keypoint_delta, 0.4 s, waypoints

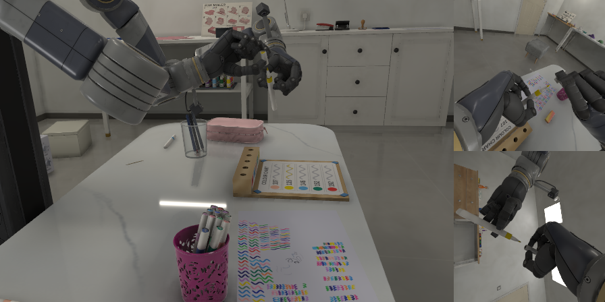R 85 82 819, 90 4 -43, 36 -62 70, 1, tips 16 34 107, 19 55 108, 6 45 62, -10 43 56, -22 42 51. L 93 156 865, -50 56 -66, -83 -9 55, 1, tips 18 -34 107, 19 -56 108, 6 -45 63, -10 -43 56, -22 -42 51. Base. Camera 404, -1 33 95, 100 3 0

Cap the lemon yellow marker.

R500500500501497502498503496t501506497i501494497m500500500r500500501l500500500 L499497498505503498497502503t500494497i501506496m500500500r500500500l501500500 B500500500
